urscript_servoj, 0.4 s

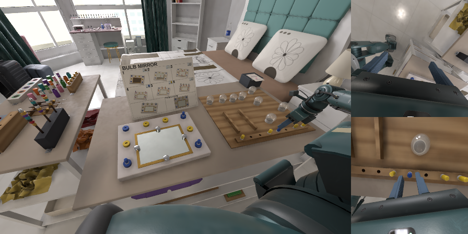R joints 98 103 -114 70 -76 62 -41, 280 -708 870, 25 1 -97, 6 -100 0, 31. L joints 135 80 -111 128 111 -103 144, 311 322 1086, 1 0 -100, 100 7 1, 110. Torso joints 395. Base. Head -26 42. Camera 104 -36 1330, 67 -33 -67, -44 -90 0
servoj([1.7020, 1.7974, -1.9963, 1.2162, -1.3252, 1.0839, -0.7142]) # right
rq_move(183) # right
servoj([2.3621, 1.3913, -1.9440, 2.2373, 1.9300, -1.7986, 2.5051]) # left
rq_move(0) # left
set_torso([0.395])
set_base([0.000, 0.000, 0.0000])
set_head([-0.4555, 0.7331])

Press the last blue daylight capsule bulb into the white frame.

servoj([1.6744, 1.7482, -2.1120, 1.1731, -1.2234, 0.9661, -0.7588]) # right
set_base([0.000, 0.000, 0.0001])
